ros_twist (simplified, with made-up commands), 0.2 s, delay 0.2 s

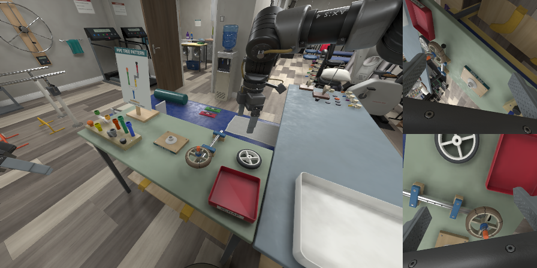R 562 -196 264, 0 0 -100, -100 0 0, 110. L 391 431 229, 14 -71 -69, 42 67 -61, 110. Base. Head -3 39. Camera 136 -4 551, 78 -4 -63, -5 -100 0

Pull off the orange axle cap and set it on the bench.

right_twist: {linear: {x: 0.000, y: 0.000, z: 0.000}, angular: {x: 0.00, y: 0.00, z: 0.00}}
right_gripper: {position: 0.110}
left_twist: {linear: {x: -0.146, y: -0.090, z: -0.031}, angular: {x: -0.66, y: 1.76, z: 0.08}}
left_gripper: {position: 0.110}
cmd_vel: {linear: {x: 0.000, y: 0.000}, angular: {z: 0.00}}
head: {pan: 0.00, tilt: 0.00}
